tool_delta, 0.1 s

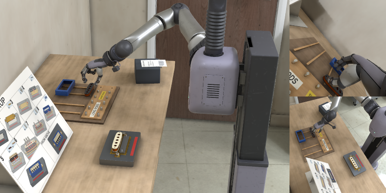R -217 866 1796, -24 97 3, -96 -25 14, 31, tips 13 17 105, 20 61 105, 5 61 105, -8 33 55. Base. Camera 1809, 0 46 89, 100 -1 0

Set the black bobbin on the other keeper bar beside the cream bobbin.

R444517522499499501499t500500500i500499500m500499500r500500500 B500500500
